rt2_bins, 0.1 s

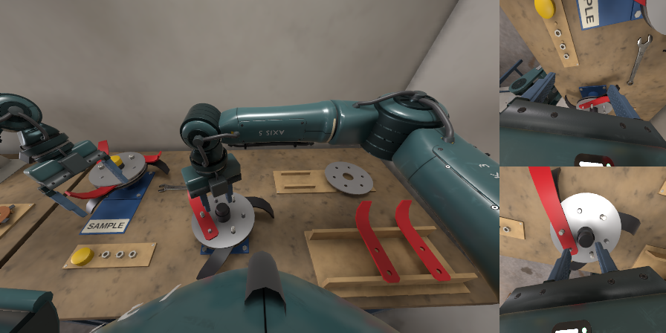R 360 99 171, 1 1 -100, 52 -85 -1, 46. L 353 379 188, -11 -31 -94, 95 -33 0, 98. Base. Camera 112 5 528, 73 4 -69, 6 -100 0

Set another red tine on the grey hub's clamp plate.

0 126 108 128 128 128 123 149 128 128 128 128 128 128 28 128 128 128
